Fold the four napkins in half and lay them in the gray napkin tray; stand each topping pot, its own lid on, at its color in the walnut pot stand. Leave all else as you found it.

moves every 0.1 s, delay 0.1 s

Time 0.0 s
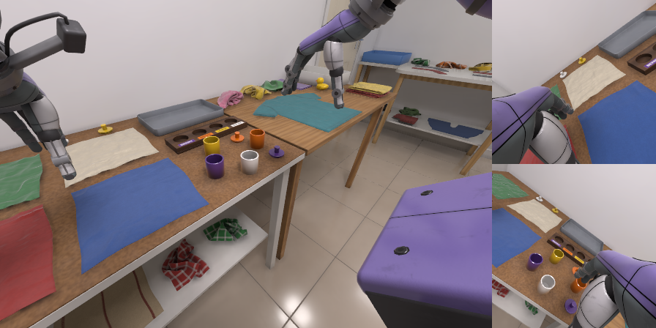C535 R531528356500600500431500572096t515488623i521606624m504606625r487607622e603496291 L427541322500600500569500428096t515512623i521394624m504394625r487393622e408516241 E456536

hold
E509500
E532500
E565500
E599500
E626500
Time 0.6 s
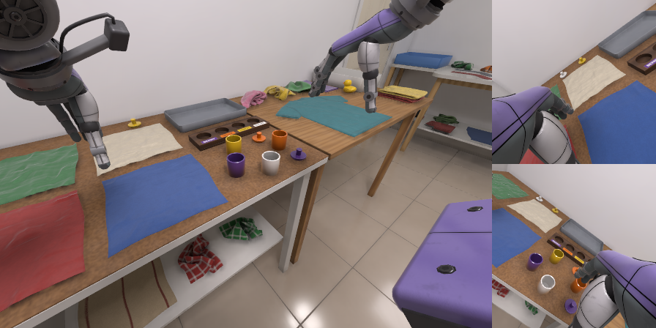C535 R550528349500600500443500582096t515488623i521606624m504606625r487607622e611496274 L441541332500600500557500418096t515512623i521394624m504394625r487393622e411516255 E465536

E640500
E640500
E625500
E598500
E561500
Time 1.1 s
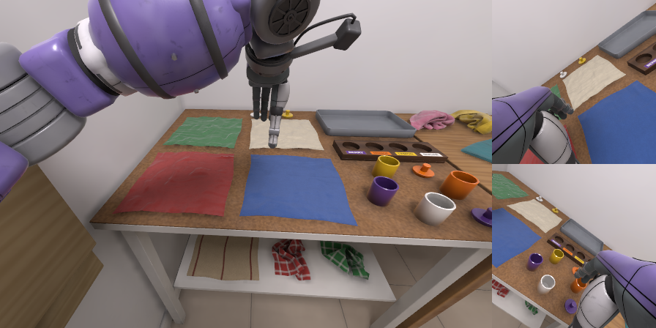C536 R613528289500600500510500600096t515488623i521606624m504606625r487607622e610496193 L518541346500600500490500400096t515512623i521394624m504394625r487393622e445516307 E506536

hold
hold
hold
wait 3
E499501
E495517
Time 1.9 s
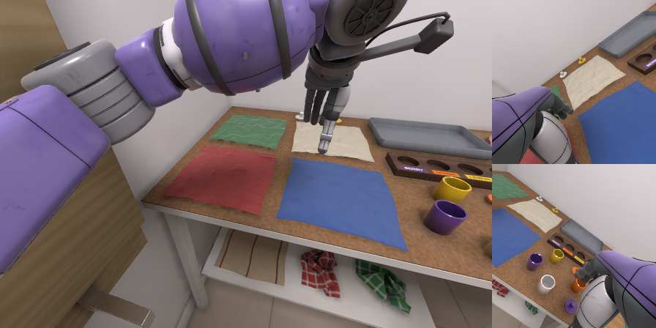C536 R620528271500600500525500597096t515488623i521606624m504606625r487607622e602496176 L535541342500600500475500403096t515512623i521394624m504394625r487393622e457516314 E514536

E487545
E478578
E472598
E472599
E478577
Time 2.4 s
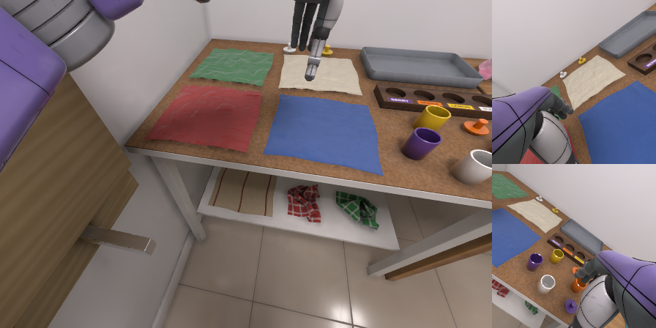C554 R616523286500600500516500599096t515488623i521606624m504606625r487607622e607491190 L525537349500600500484500401096t515512623i521394624m504394625r487393622e449511314 E509554

hold
hold
hold
hold
hold
hold
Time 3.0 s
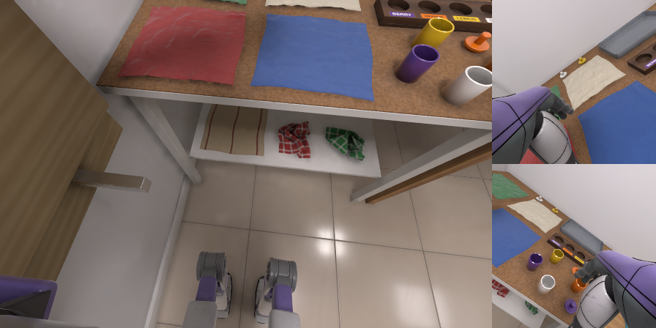C566 R613521296500600500510500600096t515488623i521606624m504606625r487607622e610489199 L518534353500600500490500400096t515512623i521394624m504394625r487393622e445509314 E506566

hold
E496493
E483470
E465438
E449410
E442398
E448409
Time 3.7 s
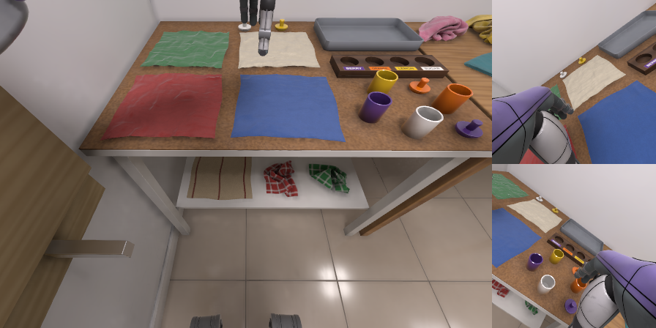C551 R603524308500600500495500600096t515488623i521606624m504606625r487607622e615492212 L502537351500600500505500400096t515512623i521394624m504394625r487393622e435512302 E497551

E465438
hold
hold
hold
hold
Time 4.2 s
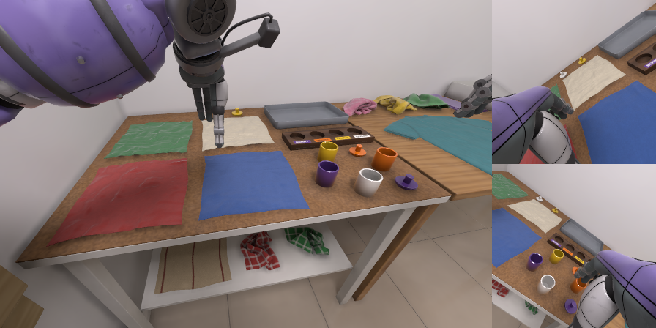C535 R591528320500600500480500598096t515488623i521606624m504606625r487607622e617496227 L484541347500600500520500402096t515512623i521394624m504394625r487393622e426516288 E488536

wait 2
R496500502t500502501i500498501m500498500r500498500 L500501501t500498501i500502501m500502500r500502500
R492501505t500507501i500493501m500492500r500492500 L499503501t500493501i500507501m500508500r500508500
R488502508t500511501i500489501m500488500r500488500 L499505502t500489501i500511501m500512500r500512500
R485502511500501500500t500512500i500487500m500488500r500488500 L498507503t500488500i500513500m500512500r500512500
R481502513t500512500i500489500m500488500r500488500 L498508504500501500500t500488500i500511500m500512500r500512500
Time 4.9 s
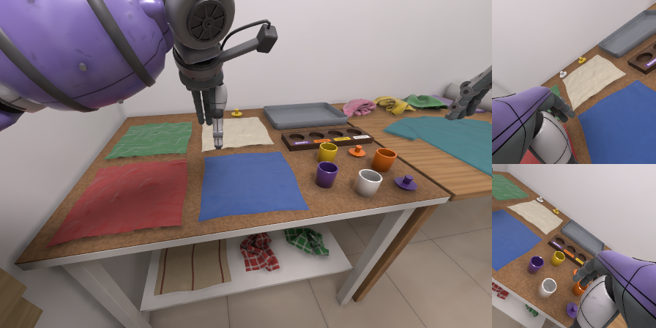C535 R587528323500600500480500598084t515497624i521596626m504596625r488597622e617495229 L484542347500600500520500402084t515503624i521404626m504404625r488403622e426517288 E488535

R478504515t500512500i500489500m500488500r500488500 L498510504t500488500i500511500m500512500r500512500
R474506517500501500500t500514500i500488500m500488500r500488500 L498511505t500486500i500512500m500512500r500512500
R472508519t500502500i500499500m500500499r500495500 L497512505500501500500t500498500i500501500m499500500r500505500
R470509521501501500500t500511499i500495499m500498499r500496500 L497513506t500489500i500505500m500502500r500505500
R470511521501501500500t500501500i500497500m500497500e484481524 L497513506t499500500i500503500m500503500r500502500
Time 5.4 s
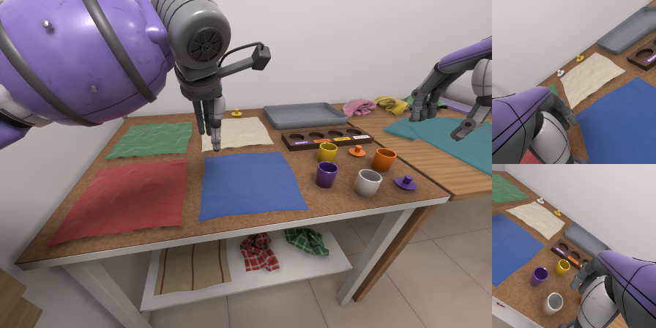C535 R574531332500600499482501598056t515512624i521582626m504584625r488581622e614489240 L483548350500600500518500402056t515488624i521418626m504416625r488419622e425520288 E488535

R471512520t500504500i500495500r500496500e481481524 L497513506t500497500r500504500
R471514520500501501500m500496500 L497514506500501500500t500499500i500503500m500505500r500502500
R471515520500502501500t500509499i500495500m500498500 L497514506t501486498i500507499m500503499
R472516520t501522496i500488498m500495499 L497513506500501500500t500499500i500501500m500502500
R473517519501501500500t500501500i500499500m500499500e483494529 L497514506
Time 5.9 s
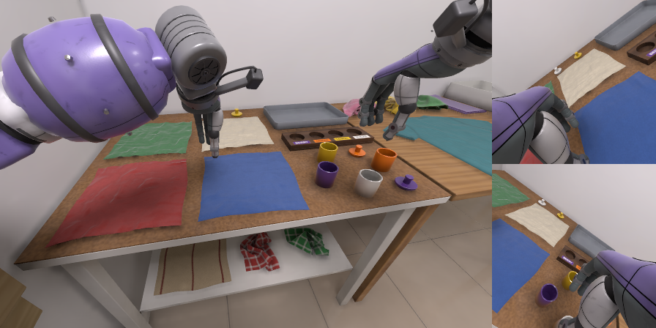C535 R559538342500600499485501599040t515521624i521575625m504578625r488577622e603479254 L481555353500600500517500401038t515478624i521426625m504423625r488422622e424524288 E488535

R474517519t500491501i500505500e489503530 L497514506500501500500
R474518519501501501500i500507501m500501501e491509532 L497513506
R475518519e491512532 L497514506500501500500
R476518518501501500500e491513530 L497513506
R476521518500501500500e490515531 L497513506
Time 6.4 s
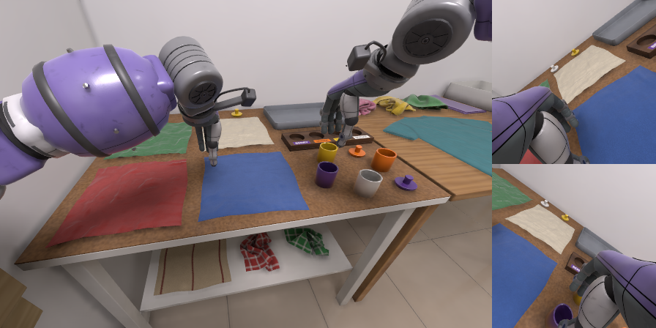C535 R545548352500600500486500599045t515517624i521577625m504577625r488577622e596480271 L480563356500600499515500401045t515483624i521423626m504423625r488422622e423528288 E488535

R477524517e490517530 L497514506501501500500
R478526517e490519529 L497514506
R480527516e491522527 L497513505500501500500
R481529516e489522526 L497512505
R483527514e490520522 L498512505
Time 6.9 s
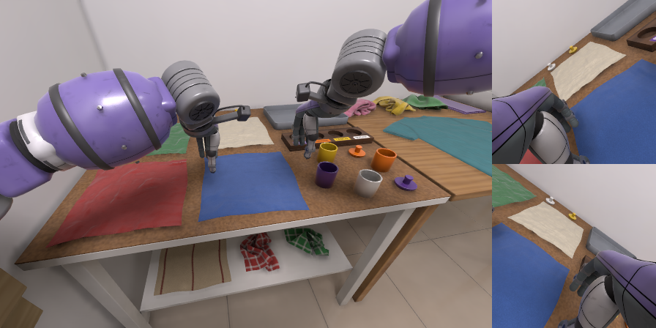C535 R533561361500600499487501599045t515517624i521577625m504577625r488577622e590490287 L478570359500600500514500401045t515483624i521423626m504423625r488422622e423532288 E488535

R485525511e490518519 L498510505500501500500
R488521509e493516514 L498508504
R490518508e495517512 L498507503
R493514506e497516510 L499505502
R495510504e499511506 L499504501
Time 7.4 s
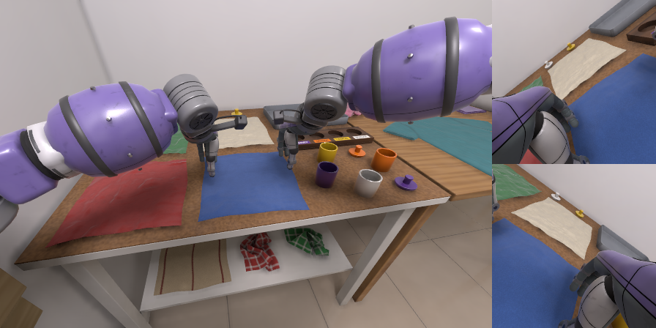C535 R526573367500600499487501599045t515517624i521577625m504577625r488577622e585500297 L477574361500600500513500401045t515483624i521423626m504423625r488422622e423534288 E488535

R498505502 L500502501
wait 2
R500500500
hold
R500503500 L500502500
R500506500501500500500 L500505500
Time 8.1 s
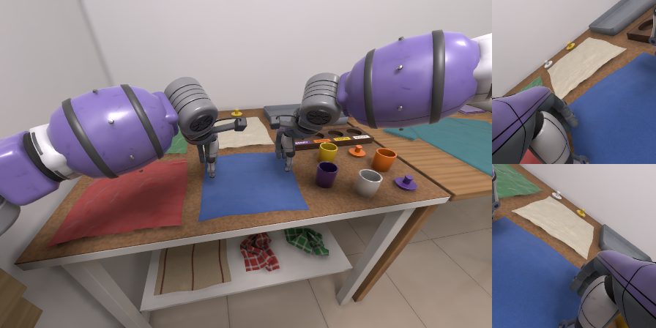C535 R525575368500600500487500599045t515517624i521577625m504577625r488577622e585503298 L477575362500600500513500401045t515483624i521423626m504423625r488422622e423535288 E488535

R500509500 L500510499501500500500
R500512500501500500500 L500512499
R500513500501500500500 L500513500501500500500
R500514499501500500500 L500514500501500500500
R500513500501500501500 L500513500502500500500e498504499
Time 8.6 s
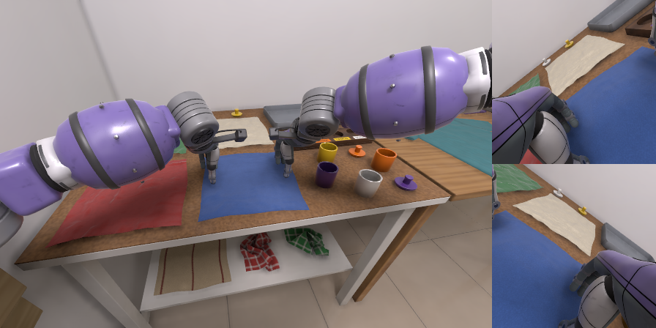C535 R525581368500600501487499599045t515517624i521577625m504577625r488577622e584505300 L477581362500600501513501401045t515483624i521423626m504423625r488422622e422538288 E488535

R500513500502500501500 L500513500
R500511500 L500510500
R500507500 L500507500
R500503500 L500504500501500500500
hold
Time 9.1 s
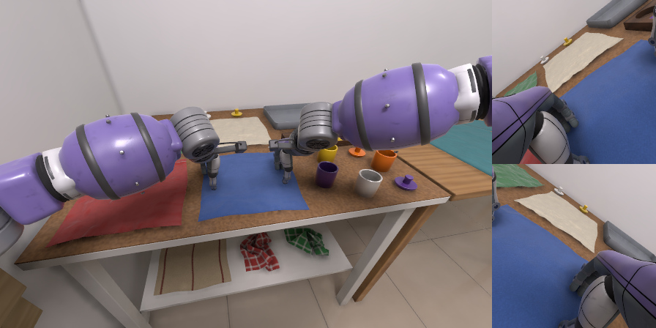C535 R525586368499600503487496599045t515516624i521577625m504577625r488577622e584508301 L477586362500600503513503401045t515483624i521423626m504423625r488422622e422540287 E488535

hold
Rt500503501i500497500m500497500r500497500 Lt500498500i500503500m500503500r500503500
Rt500505500i500495500m500495500r500495500 Lt500496500i500505500m500505500r500505500
Ri500495500m500495500r500495500 Li500505500m500505500r500505500
Rt500506500i500495500m500495500r500495500 Lt500495500i500506500m500505500r500505500
Rt500505500i500495500m500495500r500495500 Li500506500m500505500r500505500
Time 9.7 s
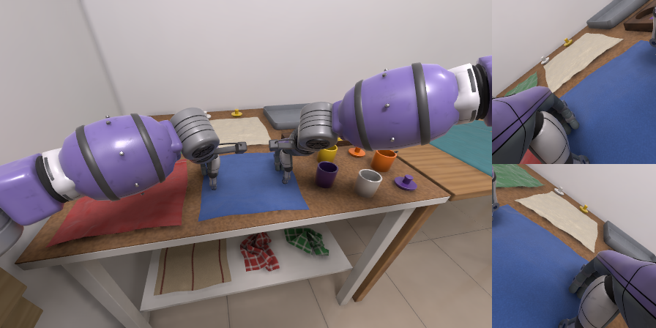C535 R525586368499600503487497599040t515518624i521572625m504573625r488573622e584507301 L477586362500600504513504401040t515482624i521428626m504427625r488427622e422541287 E488535

Rt500505500i500495500m500495500r500495500 Lt500495500i500506500m500505500r500505500
Rt500507500i500495500m500495500r500495500 Lt500494500i500506500m500505500r500505500
Ri500495500m500495500r500495500 Lt500493500i500506500m500505500r500505500
Rt500502500i500495500m500495500r500495500 Li500506500m500505500r500505500
Ri500495500m500495500r500495500 Lt501491500i500506500m500505500r500505500
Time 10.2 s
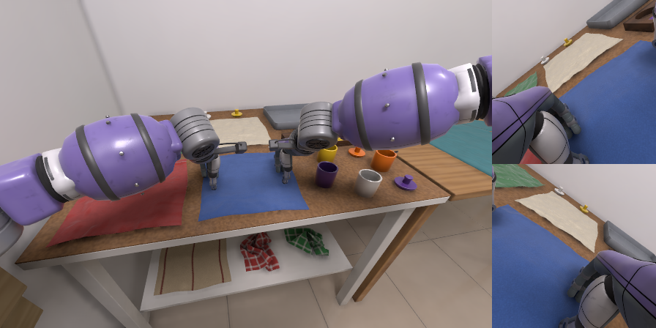C535 R525586368499600503487497599031t515519625i521565625m504565625r488565622e584507301 L477586362500600503513503401030t514481625i521437626m504435625r488434622e422541288 E488535

Ri500495500m500495500r500495500 Lt501490499i500506500m500505500r500505500
Rt500502499i500494500m500495500r500495500 Lt501489499i500506500m500505500r500505500
Ri500494500m500494500r500494500 Lt501488499i500506500m500505500r500505500
Ri500494500m500494500r500494500 Li500507499m500506500r500505500
Ri500494500m500494500r500494500 Lt500490499i500507499m500506500r500505500
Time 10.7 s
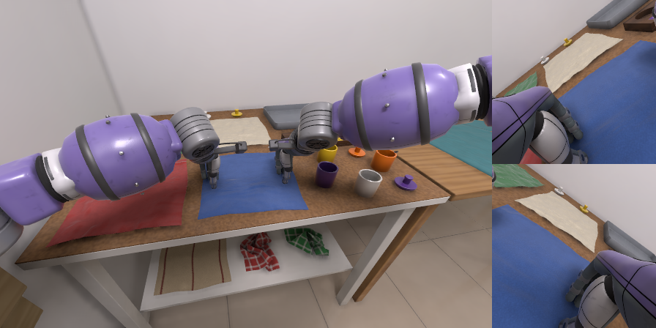C535 R525586368499600503487497599023t515518625i521556626m504557626r488557622e584507301 L477586362500600503513503401017t515476625i521446626m504443626r488442622e422540287 E488535

Ri500494499m500494500r500494500 Lt500489499i500505499m500506500r500506500
Ri500494498m500494499r500494500 Lt500489499i500503499m500506500r500506500
Rt501509500m500498499 Lt500489499m500505500r500506500
Rt502524495i499490496m500496497 Lt501489499
Rt500508499i500500501m499500500 Lt501489499
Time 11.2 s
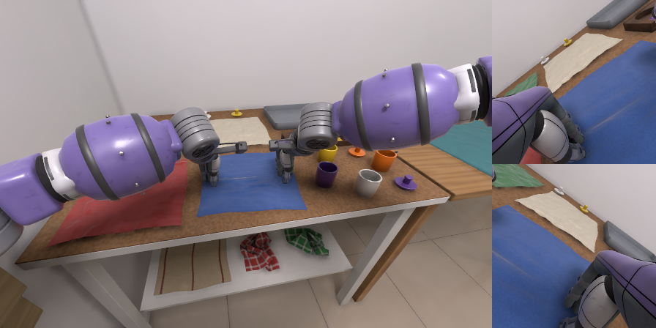C535 R525586368499600503487497599014t515518625i521547624m504548625r487548622e584508301 L477585362500600503513503401000t514468626i521453624m504452626r488451622e422540287 E488535

Rt501517496i499495498m500495499 Lt500489499
Rt503525491i498488494m501491497 Lt501488498
Rt500502502i500502501m500500501 Li500499500m500500499
Rt500500503m500503502 Lt502478492i499507497m501504497
Rt500501502 L499503501t504465484i498516493m501509495
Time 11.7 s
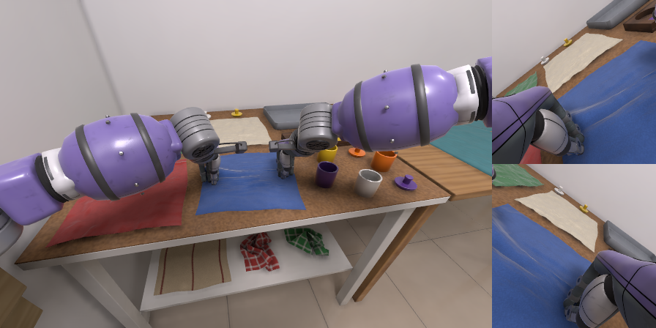C535 R525586368499600503487497599000t515537622i521546624m504543624r488547622e584508301 L477585362500600504513504401000t514462626i521452625m504453626r488453622e422540287 E488535

Rt500504501 Lt506458476i497522489m501511493
Rt500505500 Lt506461477
Rt500506500 Li497522488
Rt500507499
Rt500508499i500498499
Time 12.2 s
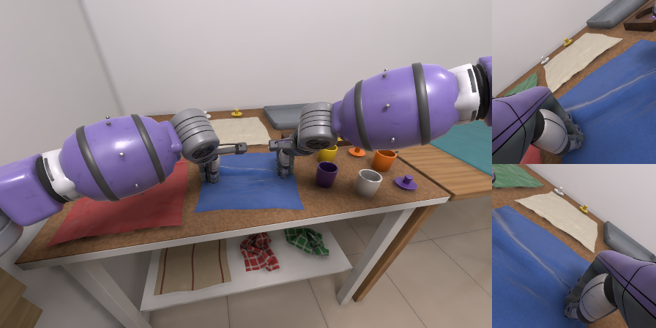C535 R525586368499600503487497599000t515538625i521549625m504547626r488547622e584507301 L477586362500600504513504401000t514456624i522452625m504454625r488453622e422541287 E488535

Rt501510498m500499499
Rt503522492i499489496m501494497 Lm501511494
Rt505536482i498481491m501490494
Rt506542476i497478488m501488493
hold
